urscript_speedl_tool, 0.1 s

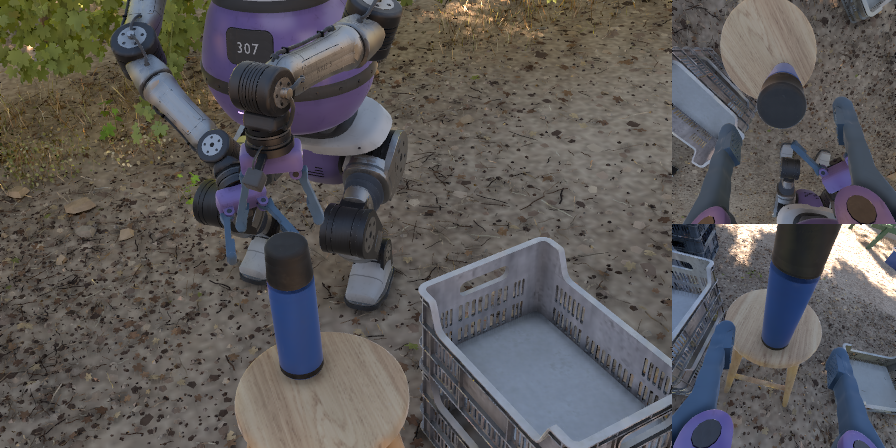R -182 791 1065, 38 45 -81, -91 2 -42, 100. L -131 654 947, 0 100 -4, -100 0 -7, 100. Camera 1414, -4 58 82, 100 7 0

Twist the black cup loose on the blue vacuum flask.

speedl(in_tool([-0.018, 0.008, 0.018, 0.02, 0.05, -0.03]), a=5) # right
rq_move(0) # right
speedl(in_tool([0.004, 0.004, 0.004, 0.00, -0.01, 0.03]), a=5) # left
rq_move(0) # left
